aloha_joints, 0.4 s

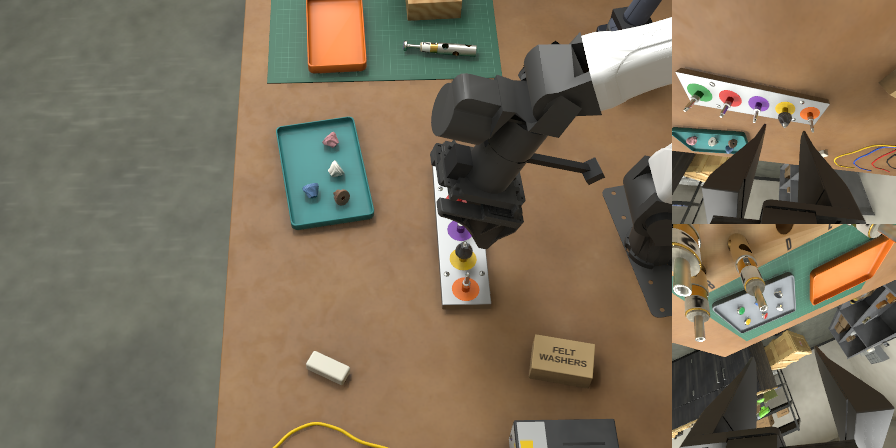R joints -10 -39 137 38 81 11, 303 -309 932, 70 3 -71, 20 95 24, 75. L joints 8 -23 133 47 93 0, 281 276 877, 39 -1 -92, 13 99 5, 45. Camera 545 932 1901, -7 -56 -83, -98 18 -3
[0.146, -0.399, 2.326, 0.817, 1.620, -0.005, 0.60, -0.180, -0.683, 2.394, 0.664, 1.414, 0.191, 1.00]

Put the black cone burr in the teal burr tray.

[0.109, -0.332, 2.371, 0.700, 1.582, -0.028, 0.52, -0.180, -0.683, 2.394, 0.664, 1.414, 0.191, 1.00]
